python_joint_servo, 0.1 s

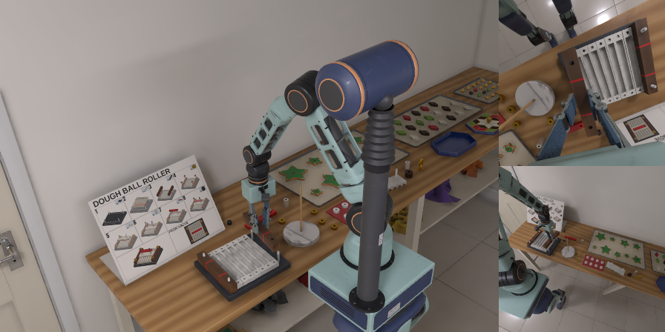R joints -25 24 -19 123 14 34 6, 426 58 130, 2 0 -100, 18 98 1, 27. Torso joints 448. Base. Camera -659 923 1210, 68 -52 -52, -64 -77 -6
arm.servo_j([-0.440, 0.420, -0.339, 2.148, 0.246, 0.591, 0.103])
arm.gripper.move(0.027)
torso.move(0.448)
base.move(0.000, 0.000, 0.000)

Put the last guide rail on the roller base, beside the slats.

arm.servo_j([-0.407, 0.424, -0.312, 2.182, 0.234, 0.555, 0.007])
arm.gripper.move(0.013)
